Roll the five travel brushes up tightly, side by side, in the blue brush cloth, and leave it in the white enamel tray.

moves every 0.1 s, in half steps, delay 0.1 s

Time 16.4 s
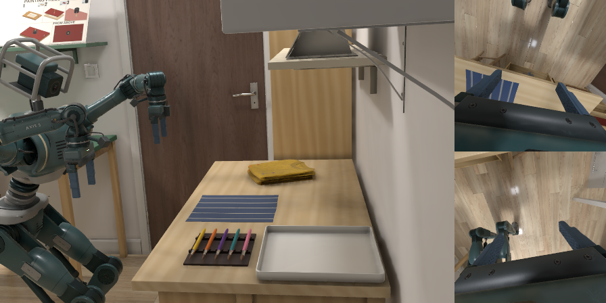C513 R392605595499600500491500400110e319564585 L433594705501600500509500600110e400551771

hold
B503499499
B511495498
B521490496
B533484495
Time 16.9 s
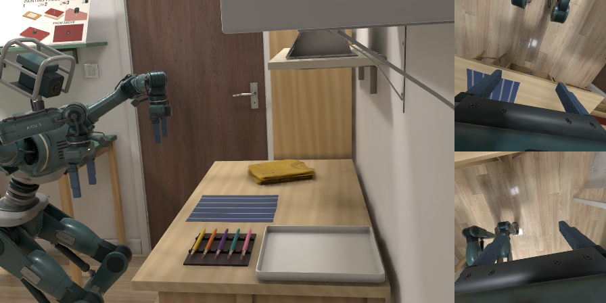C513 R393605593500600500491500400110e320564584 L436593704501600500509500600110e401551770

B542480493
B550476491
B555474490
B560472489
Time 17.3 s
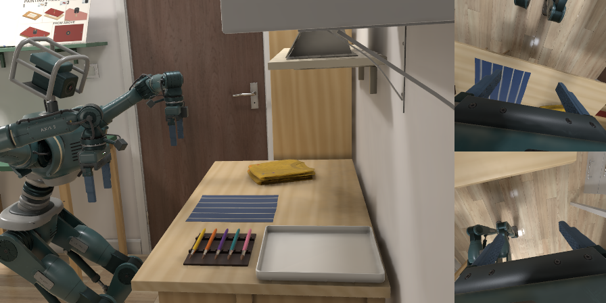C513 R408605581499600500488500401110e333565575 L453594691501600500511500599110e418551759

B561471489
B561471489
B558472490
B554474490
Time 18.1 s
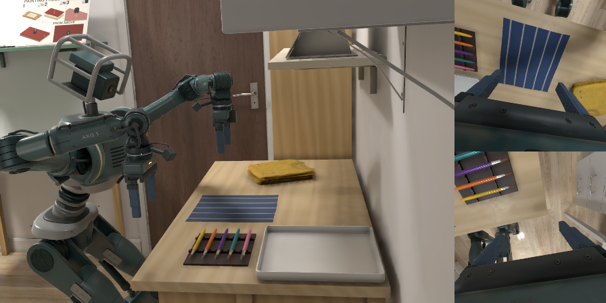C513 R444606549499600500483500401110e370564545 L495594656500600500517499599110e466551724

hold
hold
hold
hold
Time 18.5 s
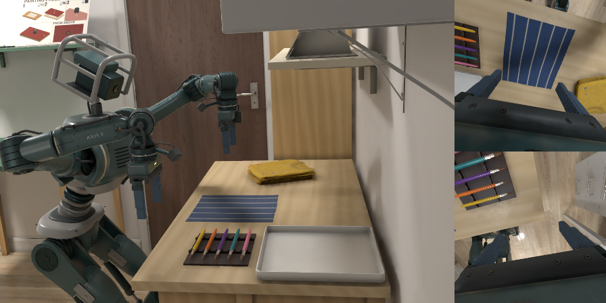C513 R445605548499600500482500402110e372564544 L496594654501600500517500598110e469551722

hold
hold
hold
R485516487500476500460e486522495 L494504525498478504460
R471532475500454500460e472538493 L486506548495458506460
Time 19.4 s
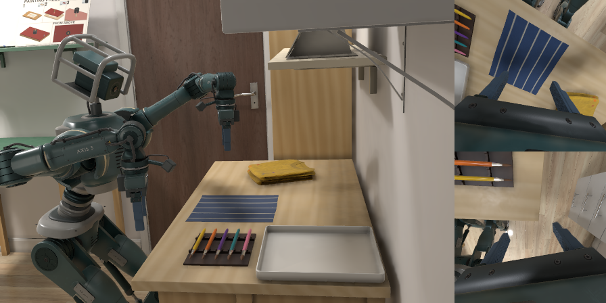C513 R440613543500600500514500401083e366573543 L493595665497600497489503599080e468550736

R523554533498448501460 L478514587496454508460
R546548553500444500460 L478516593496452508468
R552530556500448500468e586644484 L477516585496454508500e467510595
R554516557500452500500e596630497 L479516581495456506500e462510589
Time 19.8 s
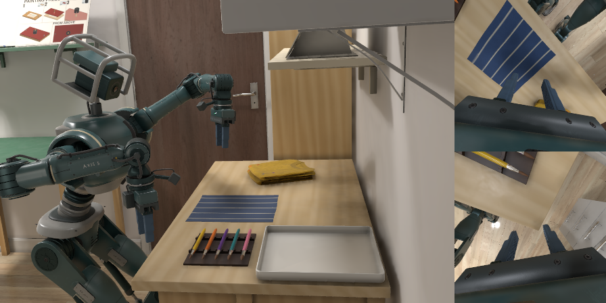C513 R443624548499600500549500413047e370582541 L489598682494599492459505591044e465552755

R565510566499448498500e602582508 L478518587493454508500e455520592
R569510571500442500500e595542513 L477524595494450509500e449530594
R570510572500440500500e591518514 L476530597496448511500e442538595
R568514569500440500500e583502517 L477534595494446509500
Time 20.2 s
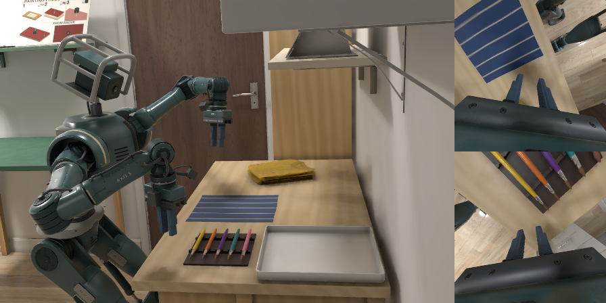C513 R456627561500600500578500437024e390602542 L484602700493599485431506572030e456556775

R562518561499440498500e567490515 L478540593496448508500
R552522551500446497500e550486512 L479548584496448508500
R535526536502462499500e526482505 L482556569494448509500
R520526520500482500500e511490502 L489556551496454508500
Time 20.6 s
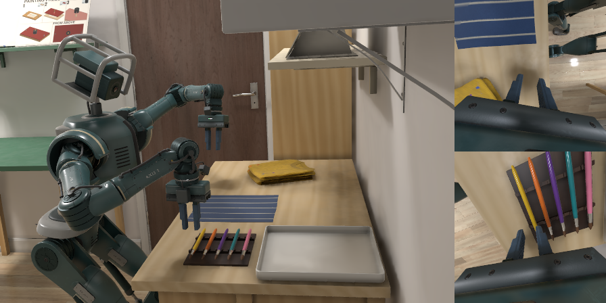C513 R469630574500600500597500475024e405601545 L480611719494597478408503540030e442567793

R508516507500494500500 L493550530499470506500
L497538515500486503500
L498522504
R500500500
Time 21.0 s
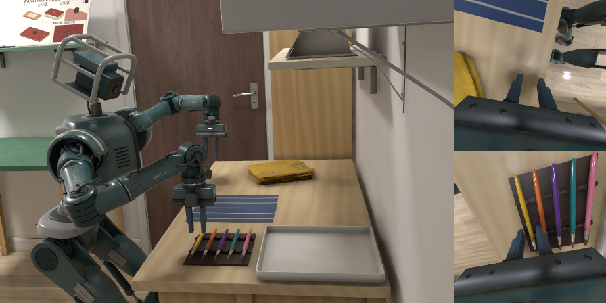C513 R471634577500600500599500484024e407600545 L478621727495597474402500518030e434575799

hold
hold
R498526504
R495550506
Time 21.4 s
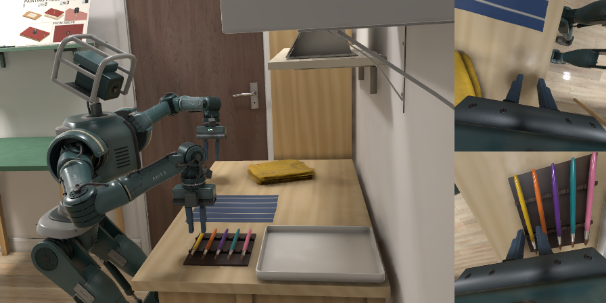C513 R472634577500600500599500483024e406600545 L478622727495597474402500517030e434576799

R494554505
R497536502
R501518502
hold
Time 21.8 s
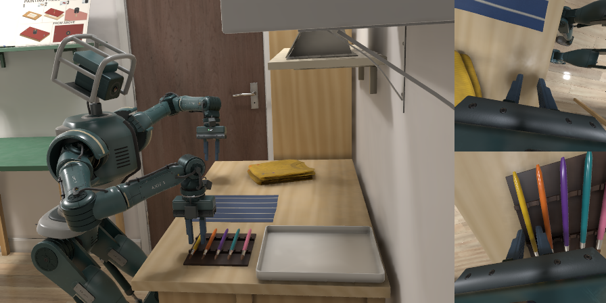C513 R471643578500600500599500483024e404603545 L478622727495597474402500517030e434576799

R500500500
R500500500500500500483
hold
hold
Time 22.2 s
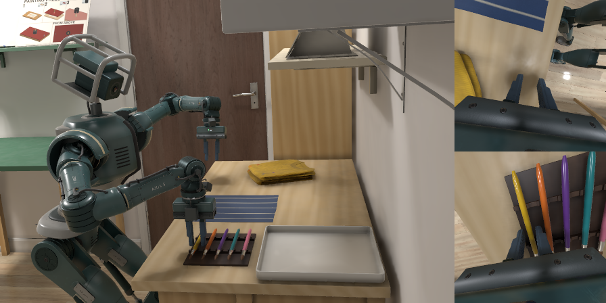C513 R471644578500600500599500483018e404603545 L478622727496597474402500517030e434576799

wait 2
R500500500500500500496
R500496503
R503484510
R508470524
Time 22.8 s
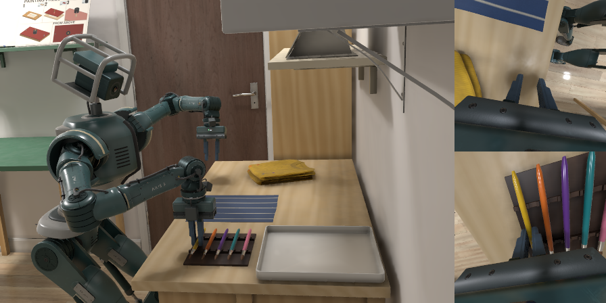C513 R471644578500600500599500483009e405603545 L478622727495597474402500517030e434576799

R520464553
R531466580e568486526
R536474596e578472533 L501500502
R535480599e578468539
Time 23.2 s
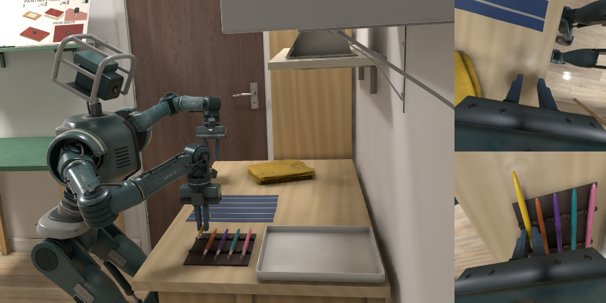C513 R476637590500600499599500483009e414602548 L478622727495597475402500517030e434576799

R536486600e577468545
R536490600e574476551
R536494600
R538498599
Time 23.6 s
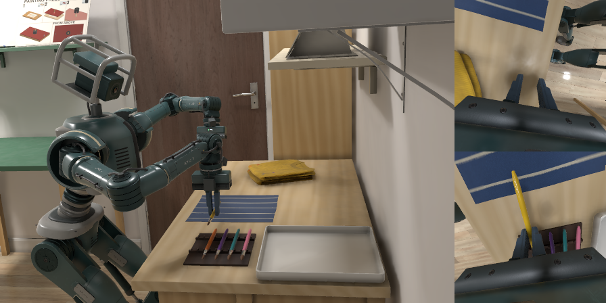C513 R484634614500600499599500483009e434595561 L478622727495597474402500517030e434576799

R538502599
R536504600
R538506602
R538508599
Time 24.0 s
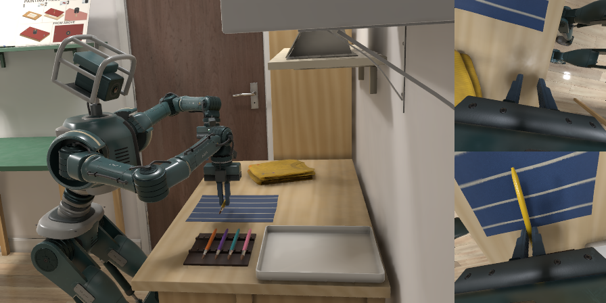C513 R492634635500600499599500483000e447596577 L478622727496597475402500517030e434576799

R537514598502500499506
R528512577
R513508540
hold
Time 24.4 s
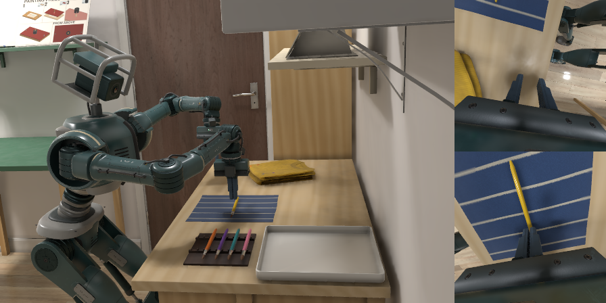C513 R497637650500600500599500483002e453596590 L478622727495597474402500517030e434576799

hold
R500500500500500500500
R499502506500500500521
R499510516500498500500
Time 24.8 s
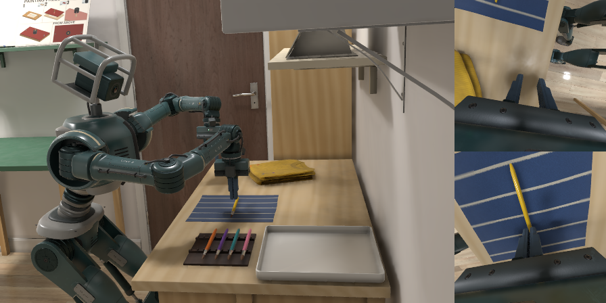C513 R497637650500600500599500483002e453596591 L478622727495597474402500517030e434576799

R500524523500496500500
R498538524500496500500
R498542517
R499534508500498500500
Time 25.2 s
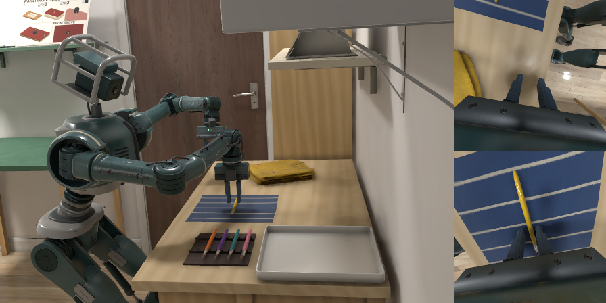C513 R497642655500600500599500485023e454598594 L478622727495597474402500517030e434576799

R501522504
hold
R500504500
R500500500500500500483
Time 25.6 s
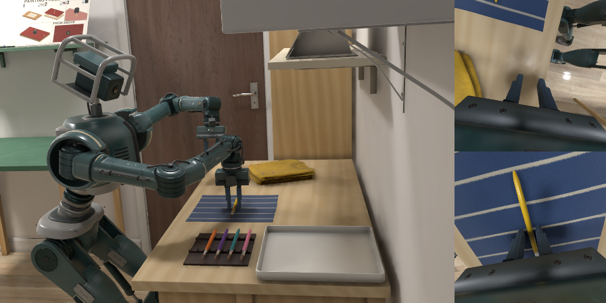C513 R497646655500600500599500486023e454601595 L478622727495597474402500517030e434576799

hold
hold
hold
hold
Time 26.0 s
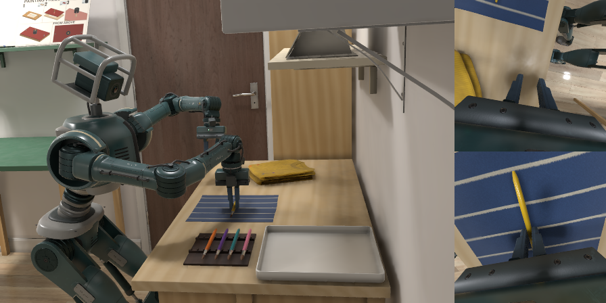C513 R497646655500600500599500486009e454601595 L478622727495597474402500517030e434576799

R500500500500500500497
R500500500500500500497
R501496502500502500497
R505494504500504500497
R506496505500504500497
R508504504500504500497
R505504504500504500497
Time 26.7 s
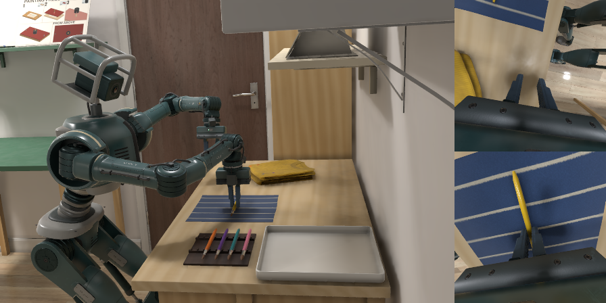C513 R498646656500600500599500483009e455601596 L478622727495597474402500517030e434576799

R501504502500502500497
R500500500502500499497
R500500500502500499497
R502500499500500500507
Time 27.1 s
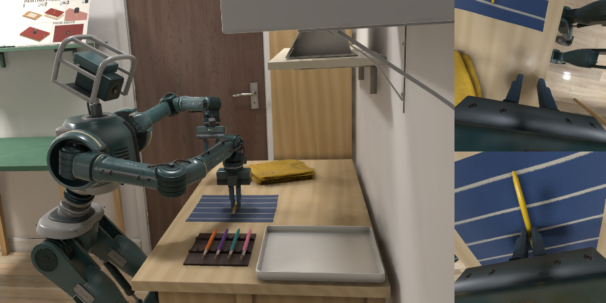C513 R499646657500600500598500483009e455601596 L478622727495597474402500517030e434576799

hold
R500500500
hold
hold
R500486500
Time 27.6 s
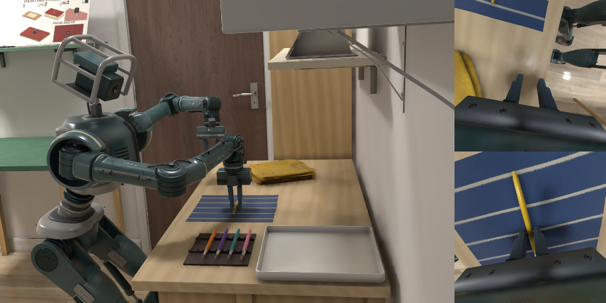C513 R499646657500600500598500483016e455601596 L478622727495597474402500517030e434576799

R499468498500500500507
R495458476
R487458447
R480466417
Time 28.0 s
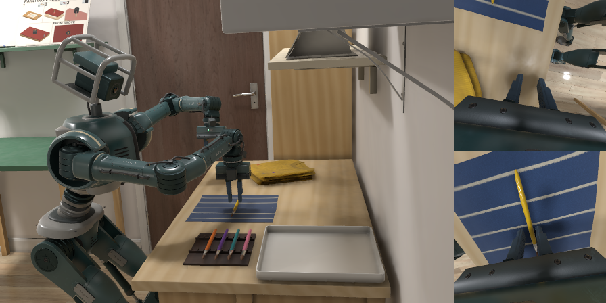C513 R497639651500600500598500482023e454598592 L478622727495597474402500517030e434576799

R476474403e463490415
R474484394e455474408
R475486391e448470409
R473490392e447482420
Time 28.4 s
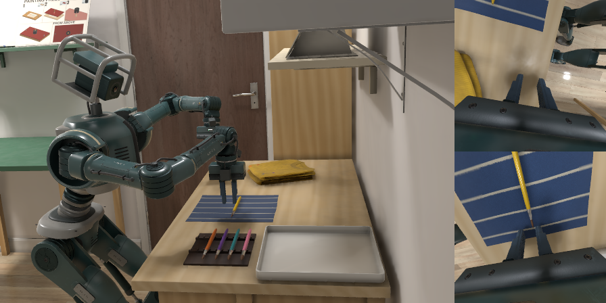C513 R493635633500600500598500482023e447595578 L478622727495597474402500517030e434576799

R473490392 Le500498500
R473494392
R473496392
R473500392
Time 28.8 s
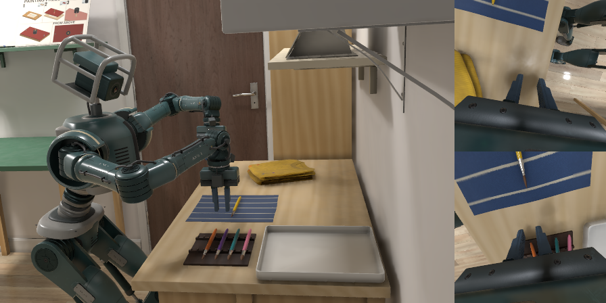C513 R487633610500600500598500483023e435592562 L478622727496597474402500517030e434576799

R474498394
R474502394
R474506394
R478510411
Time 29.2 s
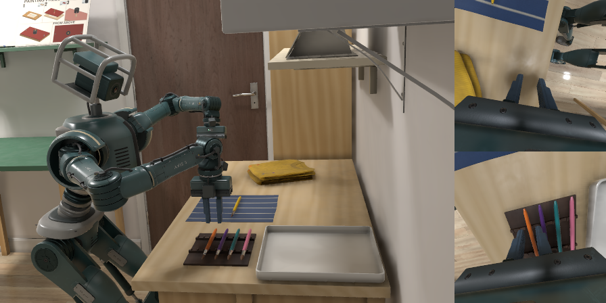C513 R482633588500600501598500483023e420593551 L478622727495597474402500517030e434576799

R483514435
R492512463
hold
R500500497499500498500
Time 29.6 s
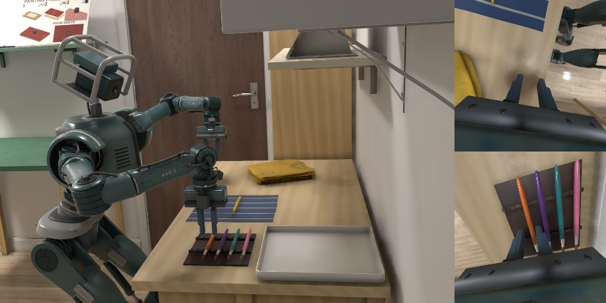C513 R479636576500600501598500483023e411593546 L478622727495597474402500517030e434576799

hold
hold
R500522500
R500542500
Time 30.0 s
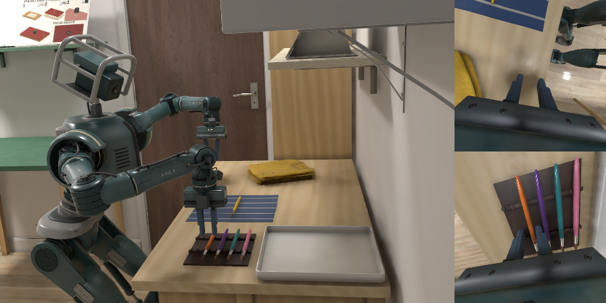C513 R479637576501600500598500483023e411594546 L478622727496597474402500517030e434576799

R500546500
R500532500500498500500
R500516500
hold
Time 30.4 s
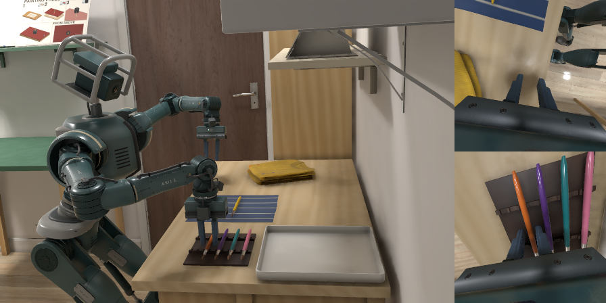C513 R479644576500600500599500483023e410596546 L478622727495597474402500517030e434576799

hold
R500500500500500500484
hold
hold
hold
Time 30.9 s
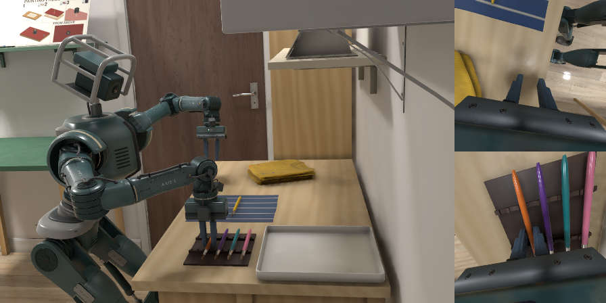C513 R479644576500600500599500483010e410596546 L478622727495597474402500517030e434576799

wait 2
R500500500500500500496
hold
R500492507
R502478516
R508466540
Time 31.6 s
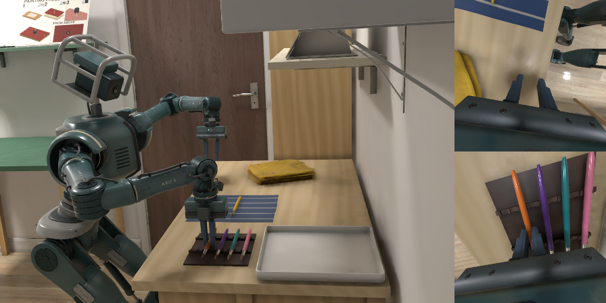C513 R479643577500600500599500483009e410596546 L478622727495597474402500517030e434576799

R512462569
R515468592e556488528
R516476601
R518482602
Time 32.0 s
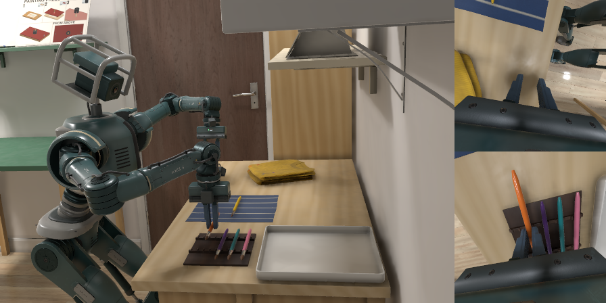C513 R482636594500600500599500483009e421594551 L478622727495597474402500517030e434576799

R519488604
R519492604501502502500
R518496602
R518498602
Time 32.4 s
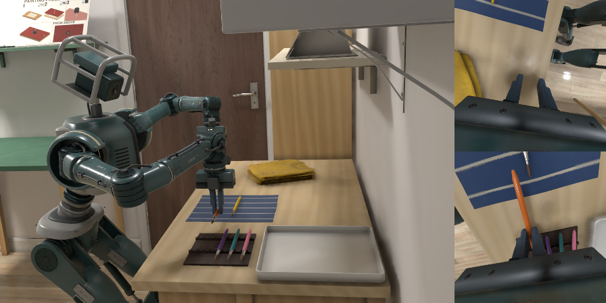C513 R486634616499600500598500483009e435594562 L478622727495597475402500517030e434576799

R519500604e557494565
R517504605e555496572
R518506602e550498572
R518512602e547502578 Le500504500
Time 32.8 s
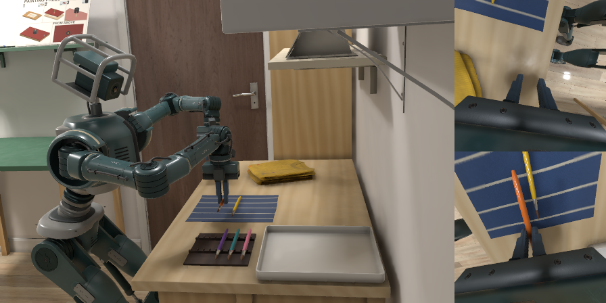C513 R489634635500600500598500483009e445593573 L478622727496597475402500517030e434576799

R518516602e539502578
R515518589e531506574
R511528564e519510551
R508524537e510508530
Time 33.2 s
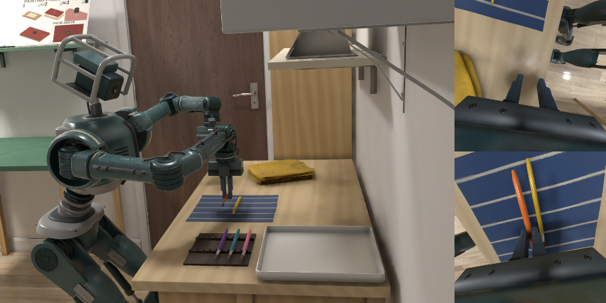C513 R492637654499600500598500483009e453594590 L478622727495597475402500517030e434576799

R502512516e503508510
hold
R500500500
hold
R502510499
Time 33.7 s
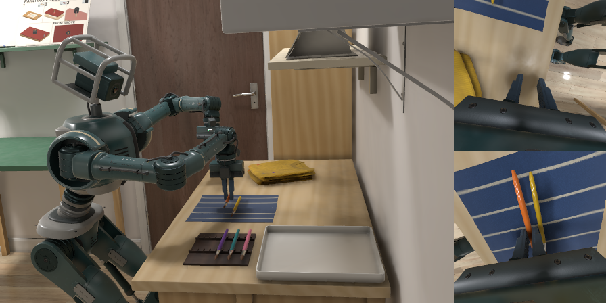C513 R493640658500600500598500483009e455595594 L478622727495597474402500517030e434576799

R500524500
R500532500
R500530500
R500518500500500500510
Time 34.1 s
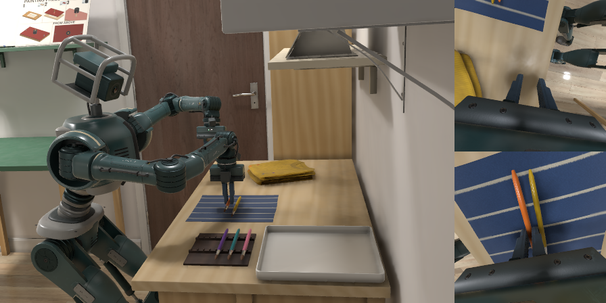C513 R493645658500600500598500483009e454598594 L478622727495597474402500517030e434576799

R500508500500500500507
hold
hold
R500490500
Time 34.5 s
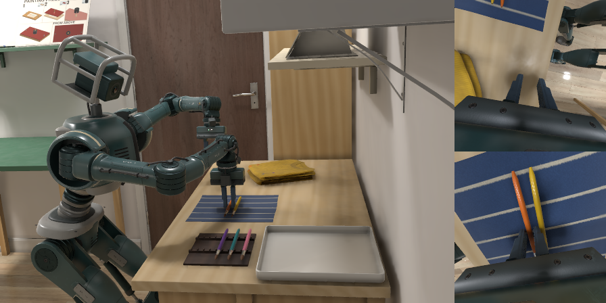C513 R493646658500600500598500483016e454599594 L478622727495597474402500517030e434576799

R500474500
R499460483500500500507
R496456455
R495462424
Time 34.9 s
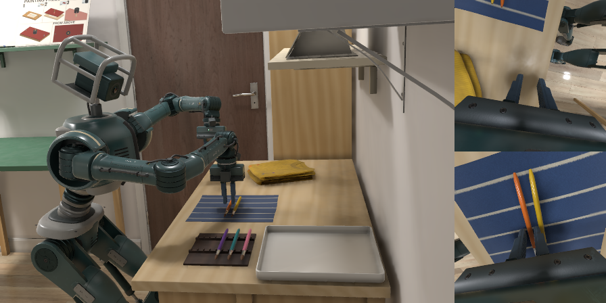C513 R493641656500600500598500483023e453596591 L478622727495597474402500517030e434576799

R493472402
R493482392500500500500e457490417
R492488388e453490418
R492490388e449492423 Le500502500
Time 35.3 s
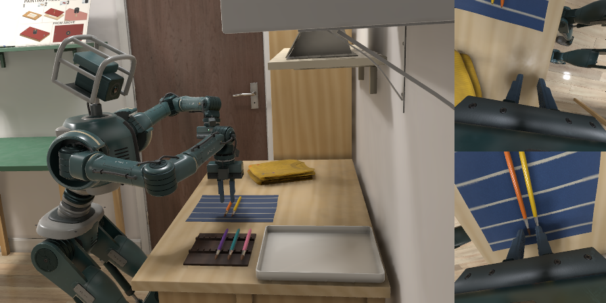C513 R492635635500600500598500483023e445593574 L478622727495597474402500517030e434576799

R492492390
R493490389
R492498388
R492498388
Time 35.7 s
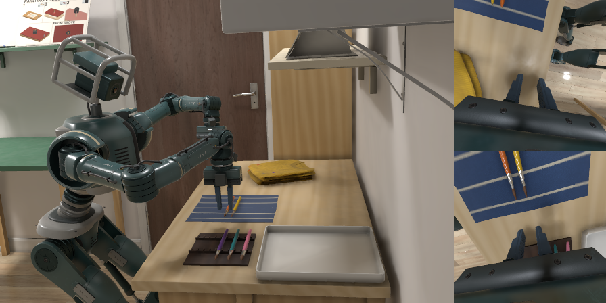C513 R490633612500600500598500483023e434593561 L478622727495597474402500517030e434576799

R492498390
R492500388
R494504386e446490463
R493508402e455492471
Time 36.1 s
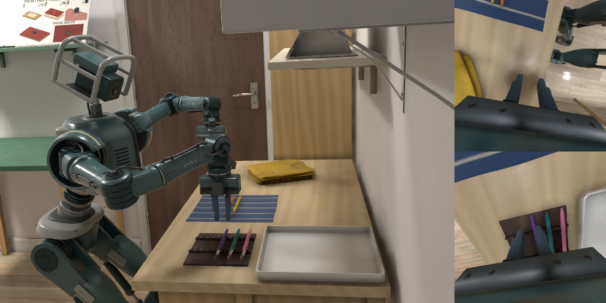C513 R489633591500600500598500483023e425593554 L478622727495597474402500517030e434576799

R496512425499500498500
R498514454
R500508480
R499502496
